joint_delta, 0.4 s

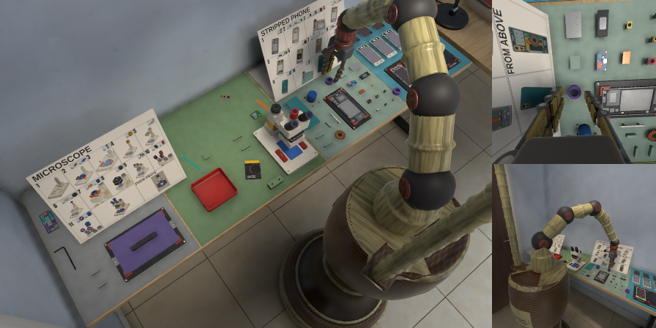R joints 39 44 21 75 1 40 62, 557 -427 854, 0 1 -100, -98 19 0, 46. Torso joints 280. Base. Camera 119 619 2092, 29 -35 -89, -73 -68 3

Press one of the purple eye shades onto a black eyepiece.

R499504500497495498505500 B500500500
